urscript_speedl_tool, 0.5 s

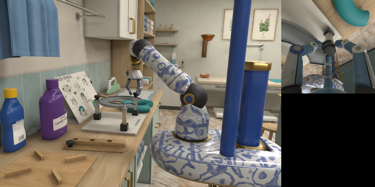R -28 290 1440, 0 100 0, 99 0 12, 37, tips 0 -27 147, 25 13 146, -21 14 146. Base. Camera 452, 0 20 98, 100 -2 0

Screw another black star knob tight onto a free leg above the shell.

speedl(in_tool([0.001, 0.001, 0.000, -0.01, 0.00, -2.19]), a=5)
rq_move(186)
set_thumb([0.000, -0.002, 0.000])
set_index([-0.002, 0.002, -0.001])
set_middle([-0.005, 0.001, 0.001])
set_base([0.000, 0.000, 0.000])
